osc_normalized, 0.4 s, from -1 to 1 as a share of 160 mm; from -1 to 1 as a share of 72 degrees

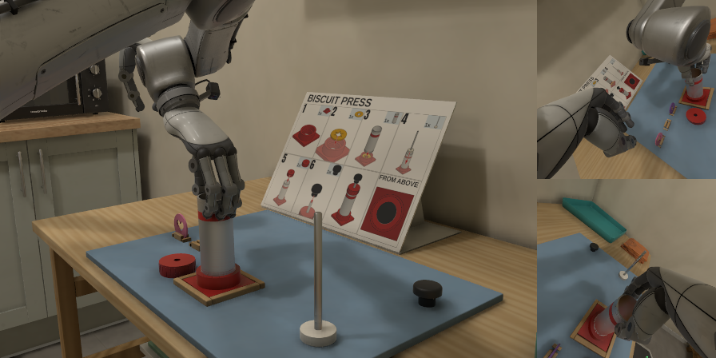R 542 6 143, -1 0 -100, 4 -100 0, 44, tips 14 21 134, 25 81 135, 7 81 135, -11 75 132. L 561 277 275, 0 0 -100, -87 50 0, 14, tips 16 -35 134, 25 -66 135, 7 -66 135, -11 -66 131. Camera 159 -695 365, 55 80 -23, 82 -57 -2

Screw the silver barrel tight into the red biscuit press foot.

[0.016, -0.002, 0.000, 0.001, -0.003, -0.648, 0.44, 0.000, 0.000, 0.000, 0.000, 0.000, 0.000, 0.000, 0.000, 0.000, 0.000, 0.000, 0.000, 0.002, -0.003, 0.000, 0.000, 0.000, 0.000, 0.72, 0.000, 0.000, 0.000, 0.000, 0.000, 0.000, 0.000, 0.000, 0.000, 0.000, 0.000, 0.000]
